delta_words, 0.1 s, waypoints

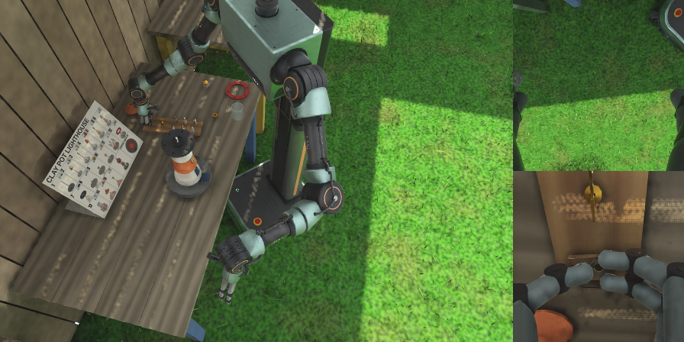R -528 1410 1099, 0 100 0, -12 0 -99, 5, tips 0 -13 130, 12 8 131, -12 8 131. L -58 1106 263, -1 100 1, 42 0 91, 126, tips 0 79 143, 12 -78 144, -12 -78 144. Base. Camera 1444, 0 87 50, 100 0 0

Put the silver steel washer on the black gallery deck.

R up 14 close 5t500504498i500497500m500497498 L right 0 tipaway 0t500501500i500500501m500500501 B500500500
